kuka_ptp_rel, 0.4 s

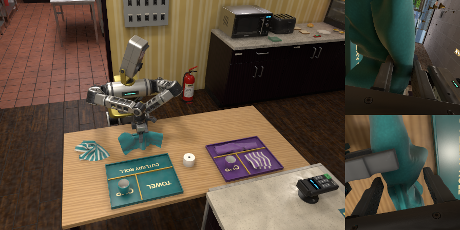R joints 117 7 -108 66 -57 91 -35, 485 -12 126, -7 0 -100, 100 0 -7, 64. L joints 117 8 -126 127 19 -102 41, 479 31 135, 100 0 -4, 4 0 100, 27. Torso joints 289. Base. Camera 1707 -229 1178, -77 26 -58, 29 95 4

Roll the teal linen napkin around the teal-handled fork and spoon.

R: PTP_REL {A1 -0.28, A2 -0.06, A3 -0.09, A4 -0.01, A5 -0.16, A6 -0.25, A7 0.00}
L: GRIP(23.5)
